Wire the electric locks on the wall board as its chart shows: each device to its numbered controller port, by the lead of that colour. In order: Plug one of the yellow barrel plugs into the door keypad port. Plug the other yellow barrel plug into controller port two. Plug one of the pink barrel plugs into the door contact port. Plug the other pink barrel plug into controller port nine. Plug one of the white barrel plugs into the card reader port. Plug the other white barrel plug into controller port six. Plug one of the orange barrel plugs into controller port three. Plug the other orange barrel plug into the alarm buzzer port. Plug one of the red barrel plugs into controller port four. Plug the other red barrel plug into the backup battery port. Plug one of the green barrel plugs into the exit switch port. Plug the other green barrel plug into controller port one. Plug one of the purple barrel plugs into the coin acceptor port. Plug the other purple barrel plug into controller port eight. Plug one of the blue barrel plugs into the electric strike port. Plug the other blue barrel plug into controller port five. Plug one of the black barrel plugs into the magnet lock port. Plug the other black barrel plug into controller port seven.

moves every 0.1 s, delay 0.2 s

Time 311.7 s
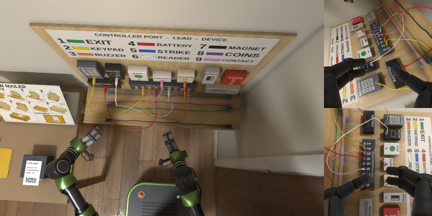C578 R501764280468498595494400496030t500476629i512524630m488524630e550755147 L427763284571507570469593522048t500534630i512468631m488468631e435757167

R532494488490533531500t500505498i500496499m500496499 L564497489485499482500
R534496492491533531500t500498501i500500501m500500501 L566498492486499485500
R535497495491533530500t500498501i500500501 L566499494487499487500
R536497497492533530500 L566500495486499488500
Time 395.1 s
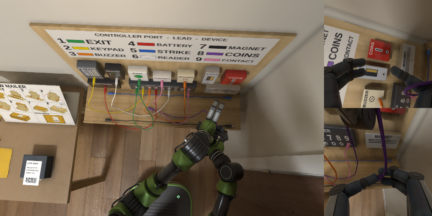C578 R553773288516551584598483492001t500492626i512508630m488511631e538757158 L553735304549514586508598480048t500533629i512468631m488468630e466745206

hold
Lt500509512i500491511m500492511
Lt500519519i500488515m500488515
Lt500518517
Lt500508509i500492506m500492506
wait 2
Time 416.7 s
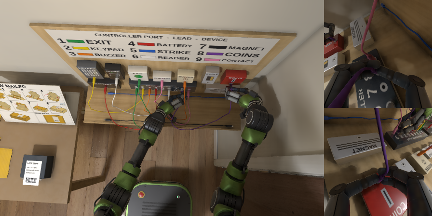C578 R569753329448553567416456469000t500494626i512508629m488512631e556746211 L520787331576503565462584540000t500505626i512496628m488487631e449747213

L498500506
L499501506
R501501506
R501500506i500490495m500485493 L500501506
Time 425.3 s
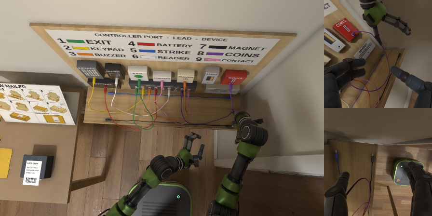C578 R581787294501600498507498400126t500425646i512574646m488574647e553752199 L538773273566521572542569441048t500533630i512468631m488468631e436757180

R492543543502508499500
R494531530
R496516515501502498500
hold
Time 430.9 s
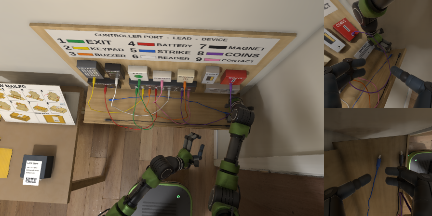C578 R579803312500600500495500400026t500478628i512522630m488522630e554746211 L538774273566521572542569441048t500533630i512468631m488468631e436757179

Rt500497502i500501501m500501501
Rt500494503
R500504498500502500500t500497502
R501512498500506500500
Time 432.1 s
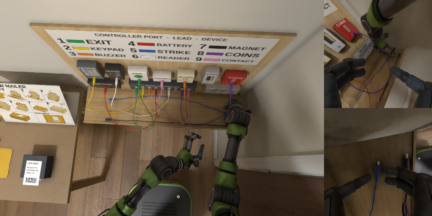C578 R580813312501600500487500401025t500478630i512521631m488520631e554746212 L538774273566521572542569441048t500533630i512468631m488468631e436757179

R499509499
hold
hold
hold
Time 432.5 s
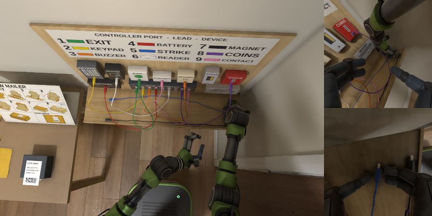C578 R580817312501600500487500401024t500479629i512521631m488520631e554746212 L538773273566521572542569441048t500533630i512468631m488468631e436757179

Rt500499501
Rt500504501i500495500m500495500
hold
Rt500504500i500495500m500495500
Rt500505500i500495500m500495500
Rt500505500i500495500m500495500
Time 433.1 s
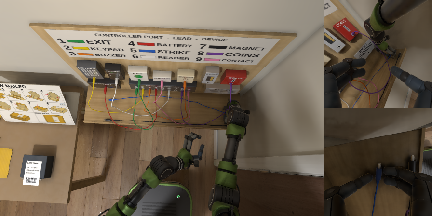C578 R580817312501600501487501401018t500482629i512517631m488516631e554746213 L538774273566521572542569441048t500533630i512468631m488468631e436757180

Rt500505500i500495500m500495500
Rt500500501i500499500m500495500
Ri500501500m500495500
Rm500498500
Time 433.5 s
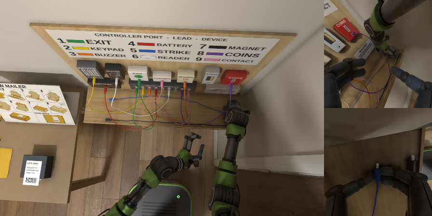C578 R580817312501600501487501401008t500486629i512512631m488511631e554746212 L538774273566521572542569441048t500533630i512468631m488468631e436757179

Rt500502499i500497499m500500499
Rt500504498i500496498m500499498
hold
hold
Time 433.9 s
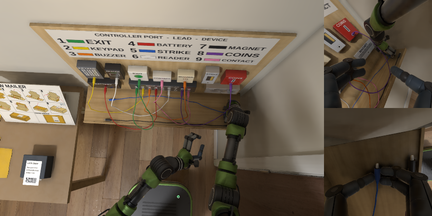C578 R580817312501600500487501401008t500486629i512512631m488510631e554746212 L538774273566521572542569441048t500533630i512468631m488468631e436757179

Ri500498499
R499499497
R499495497
R499491498
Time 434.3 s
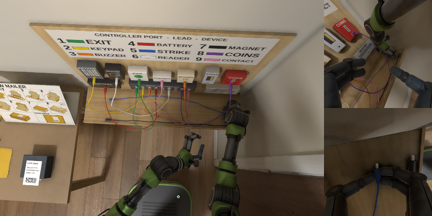C578 R580817312501600500487500401007t500487628i512512630m488510630e554746212 L538774273566521572542569441048t500533630i512468631m488468631e436757179

R500488499t500501500m500499500
R500485497500499498500
R500480494500498496500
R500475491500496492500i500499500
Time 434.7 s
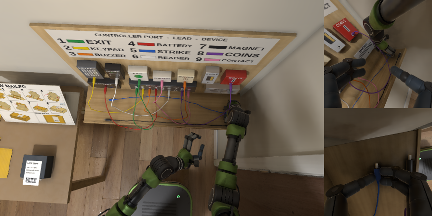C578 R580815312501600500487500401007t500487629i512512630m488510630e554746212 L538774273566521572542569441048t500533630i512468631m488468631e436757179

R500471487500495489500
R500469485499493487500
R501467485499493486500
R501467485499493486500t500502499i500498499m500498499
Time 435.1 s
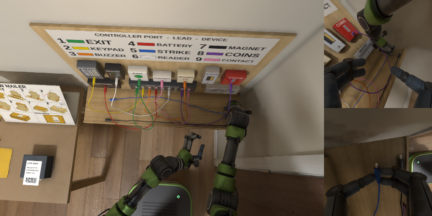C578 R581808309508600500491501400007t500487629i512512631m488510631e552748208 L538774273566521572542569441048t500533630i512468631m488468631e436757179

R501467485499493486500t500503499
R501467485499493486500
R501467484499493485500
R500466485500493485500m500497499
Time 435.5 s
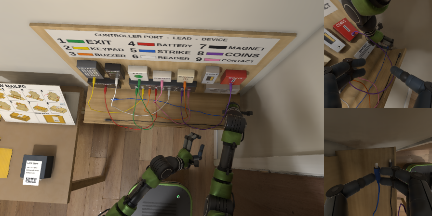C578 R582795304526597501500501400006t500487629i512512631m488510630e548752201 L538774273566521572542569441048t500533630i512468631m488468631e436757179

R500464486501494486500
R499459488502496487500i500497499
R499455490503498488500t500502499i500498499m500498499
R499451491504500488500
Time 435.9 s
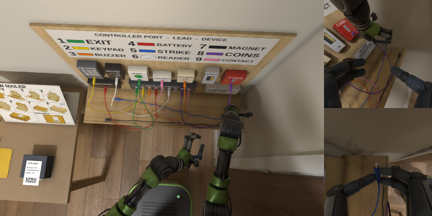C578 R582785300540592504508501400006t500487629i512512631m488509631e546753197 L538774273566521572542569441048t500533630i512468631m488468631e436757179

R498450491504501488500
R498450491505501488500
R498450491505500488500
R498450492505500488500
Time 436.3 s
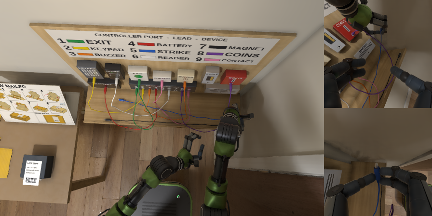C578 R583768297554584509509505401006t500487629i512511630m488509631e544754194 L538774273566521572542569441048t500533630i512468631m488468631e436757180

R498449492505501489500
R498449492505501489500
R498449492505501488500
R498450492505500488500
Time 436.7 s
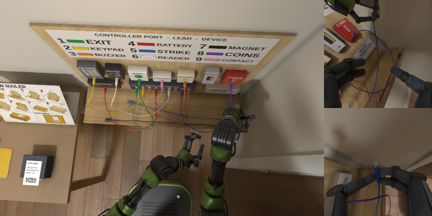C578 R582751294564575514510510401006t500487629i512511630m488509631e543754195 L538774273566521572542569441048t500533630i512468631m488468631e436757180

R498450492504500488500
R498450491505501488500
R498449492505501488500
R498458493504501490500
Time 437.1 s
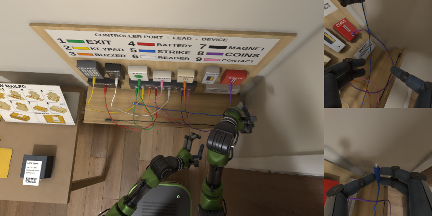C578 R582736292573566518511514402006t500487629i512511630m488509631e542753196 L538774273566521572542569441048t500533630i512468631m488468631e436757180

R499474495
hold
hold
hold
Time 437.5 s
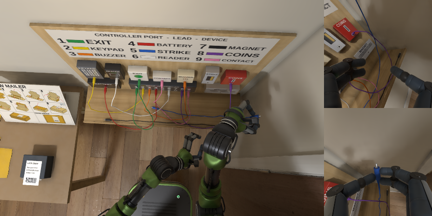C578 R582721290580556520512517402006t500487629i512511630m488509631e541752200 L538774273566521572542569441048t500533630i512468631m488468631e436757180

hold
hold
hold
hold
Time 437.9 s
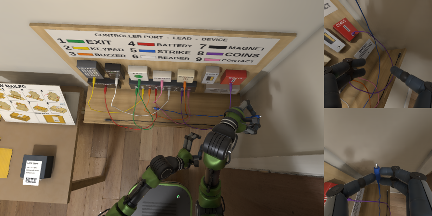C578 R582721290580556520512517402006t500487629i512511630m488509631e541752200 L538774273566521572542569441048t500533630i512468631m488468631e436757180

hold
hold
hold
L511489505498501497500
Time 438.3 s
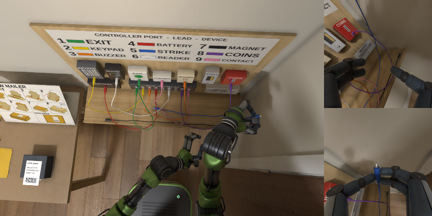C578 R582721290580556520512517402006t500487629i512511630m488509631e541752200 L538774273566521572542569441048t500533630i512468631m488468631e436757180

L523478512496502494500
Ri500499500 L532469518494502492500
L534468519494502492500
L534467519494502492500
L534467519494502492500
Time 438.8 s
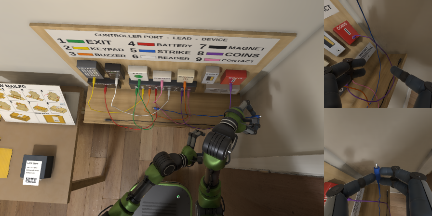C578 R582721290580556520512517402006t500487629i512511631m488509631e541752200 L544768277568520570545564438048t500533630i512468631m488468631e441756185

L534469520494502493500
L534473521495502494500
L533483523497501496500
R499499499 L533493525
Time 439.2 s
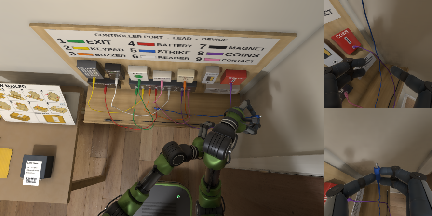C578 R582721290580556520512517402006t500487629i512512631m488509631e541752200 L558756284572518567549555432048t500533630i512468631m488468631e453752198

L532500527
R499500499500499501500 L531502528
R500503499500497507500 L531502527
R501508498499494513500 L528502526501500500500
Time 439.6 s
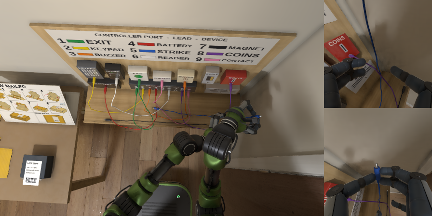C578 R582721290580556520512517402006t500487629i512512631m488509631e541752200 L569754294573518566550552431048t500533630i512468631m488468631e462746207

R502511498498492518500 L513499518505500504500
R503512498497491520500 L495497510509499508500
R502512498497491520500 L482494503513498512500
R501512497498491520500 L477493501515498513500
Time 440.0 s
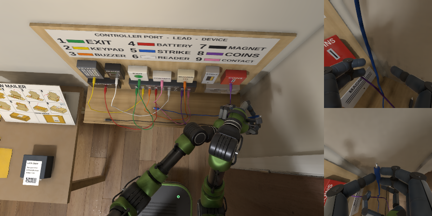C578 R583724290572565523516518403006t500487629i512512631m488509631e542752200 L577755302573517567550554432048t500533630i512468631m488468631e468740213

R502513498498491520500 L476493500515498513500
R503514498497491520500 L476493501515498513500
R502516499497491520500 L476494501515498513500
R499518500496491520500 L477492501515497513500
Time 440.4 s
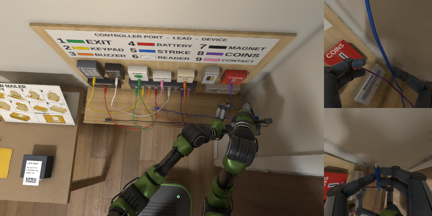C578 R583729290549582528522519404006t500487629i512512631m488509631e549751202 L570753303569516571541572444048t500533630i512468631m488468631e465743210

R494522500495491519500 L479487501513496513500
R490525500493492518500 L481482500512495513500
R488527500493492516500 L483477500510494513500
R487528501493492515500 L484476500510494513500
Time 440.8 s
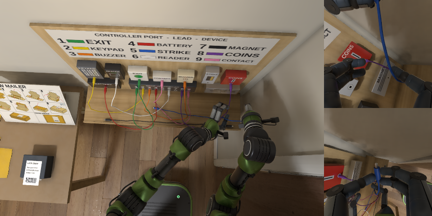C578 R583735290529592528527520406006t500487629i512512631m488509631e553751202 L563751303565515575531584456048t500533630i512468631m488468631e463745208

R487529502493491515500 L484475501509494512500
R487529502492491515500 L484475501509493512500
R487529502492492515500 L485474501509493512500
R487528502493492515500 L486475500508494511500
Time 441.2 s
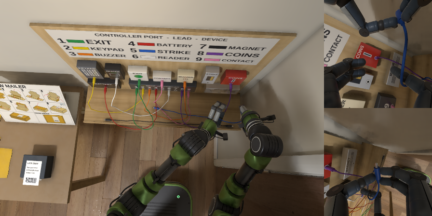C578 R579745291510597521533517407006t500487629i512512631m488509631e555750202 L558743304558515580520593468048t500533630i512468631m488468631e464745206

R487529502493492515500 L489482500506495508500
R488527502493492514500
R491519501495494510500
hold
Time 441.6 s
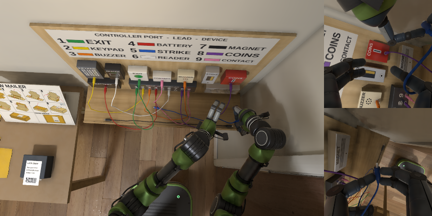C578 R573757292488599511540515409006t500487629i512512631m488509630e557750203 L553735304550514586509597478048t500533630i512468631m488468631e466745206

R497503499
hold
Ri500498499
hold
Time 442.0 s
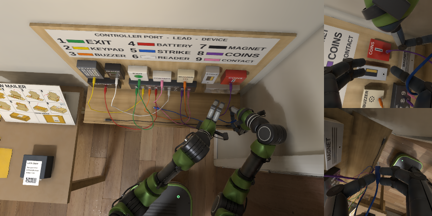C578 R572760292482598507542514411005t500488629i512511631m488509631e557749203 L553735305549514586508597479048t500533630i512468631m488468631e466745206

hold
hold
hold
hold
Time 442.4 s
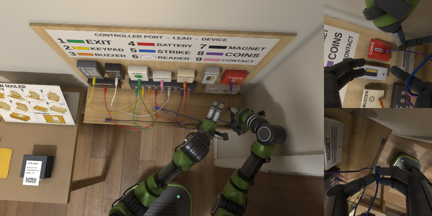C578 R572761292482598507542514411004t500488629i512510630m488509631e557749203 L553735305549514586508597479048t500533630i512468631m488468631e466745206

hold
hold
hold
Rt500501500m500499500 Lt500499500
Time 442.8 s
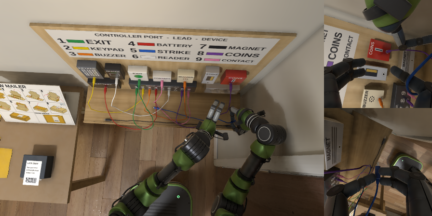C578 R572761292482598507542514411004t500488629i512510630m488509631e557749203 L553735305549514586508597479048t500533630i512468631m488468631e466745206

Rt500498500i500502500m500502500
Rt500497500i500503500m500503500
Rt500495500i500505500m500505500
Rt500491500i500510500m500510500
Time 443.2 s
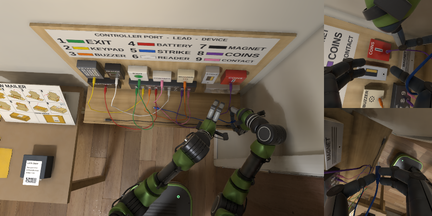C578 R572761292482598507542514411007t500486629i512511630m488511631e557749203 L553735305549514586508597479048t500533630i512468631m488468631e466745206

Rt500491501i500510501m500511500
hold
Ri500504500
hold
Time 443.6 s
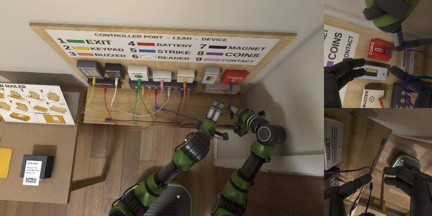C578 R572761292482598507542514411027t500477629i512521631m488521631e557749203 L553735305549514586508597479048t500533630i512468631m488468631e466745206

R499499496505497497500
R499500490513492491500
R499502484520487485500
R499503481524485481500
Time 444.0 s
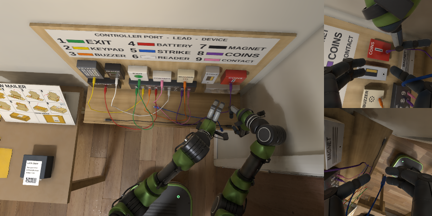C578 R572761292483598509544516412029t500476630i512523630m488523631e557750203 L553735305549514586508597479048t500533630i512468631m488468631e466745206

R498503480526485479500
R498503480526486477500
R498504480526487476500
R497505481525488476500
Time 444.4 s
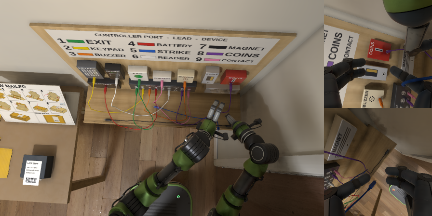C578 R572762286503592538565528429029t500476630i512523630m488523631e549756183 L553735304549514586508597479048t500533630i512468631m488468631e466745206

R492509481522486476500
R483513481519482476500
R475518482516478476500
R469521483514475478500
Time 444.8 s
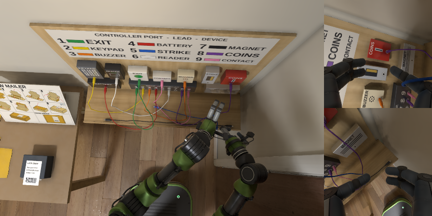C578 R571764281516578561580525446029t500476630i512523630m488523631e541758168 L553735305549514586508597479048t500533630i512468631m488468631e466745206

R465523483514473479500
R463524483515472481500
R469520485513477485500
R481512490508485491500
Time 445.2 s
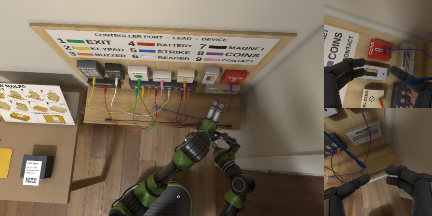C578 R561771275515562577596509475029t500476630i512523630m488523631e534756153 L553735305549514586508597479048t500533630i512468631m488468631e466745206

R491504496504493496500
R497501499
hold
hold
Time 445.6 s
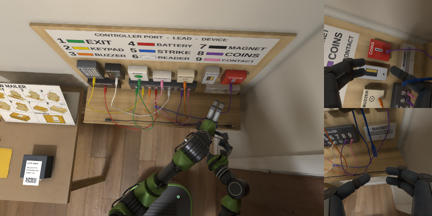C578 R555775273507553585600500492029t500476630i512523630m488523631e531754147 L553735304549514586508597479048t500533630i512468631m488468631e466745206

R499496504500500498500t500501500m500499500
R498493510501500496500i500499500
R497490514501500494500
R497490516501501494500
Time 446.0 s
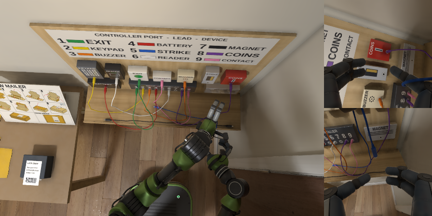C578 R555774274508552585600498492029t500477630i512523630m488522631e532755148 L553735304549514586508597479048t500533630i512468631m488468631e466745206

R497490516501501494500
R498490515501500494500
R498493510501500496500
hold
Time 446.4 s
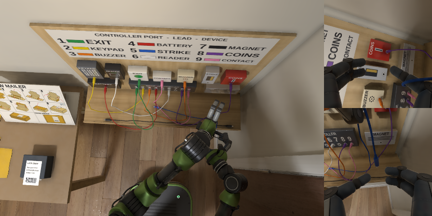C578 R554771279511551585599492491028t500477630i512522630m488522631e534756150 L553735305549514586508597479048t500533630i512468631m488468631e466745206

hold
hold
hold
R499499504500500499500t500501500i500499500m500499500
R499499509500500498500
